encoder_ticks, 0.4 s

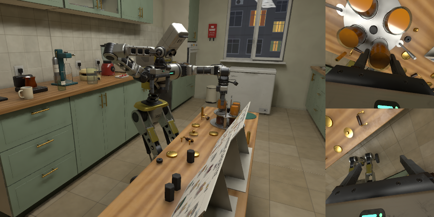R joints -6 122 23 116 125 -88 34, 335 -322 300, 0 0 -100, 0 -100 0, 110. L joints 92 33 -87 91 -88 95 93, 480 136 169, 0 0 -100, 57 -82 0, 57. Torso joints 330. Base. Camera 1214 -1197 557, -67 69 -29, 71 70 1
1975,3438,2311,3369,3472,1042,2435,110,3095,2424,1063,3078,1045,3125,3100,57,330,0,0,2048

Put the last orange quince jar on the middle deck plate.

1975,3438,2311,3369,3472,1042,2436,110,3057,2427,1045,3083,1013,3087,3100,47,330,0,0,2048
